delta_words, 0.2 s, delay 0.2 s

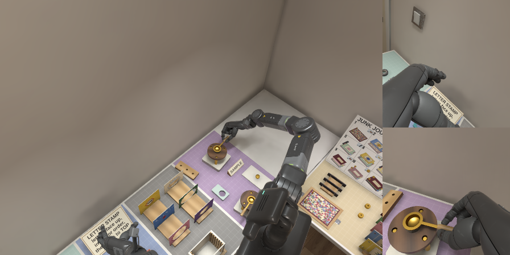R 201 1421 1047, -36 84 -40, -74 0 67, 0, tips 16 38 125, 16 60 125, 7 45 63, -10 43 56, -22 41 51. L -239 1137 451, -6 55 83, 99 -9 14, 96, tips 15 12 123, 21 -106 124, 4 -106 125, -13 -107 122, -28 -104 102. Base. Camera 2336, 1 78 62, 100 -1 0

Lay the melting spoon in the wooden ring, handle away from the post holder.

R down 2 tipnear 2 ccw 2t502511497i502490497m500500500r500499500l501499501 L right 0 B500500500
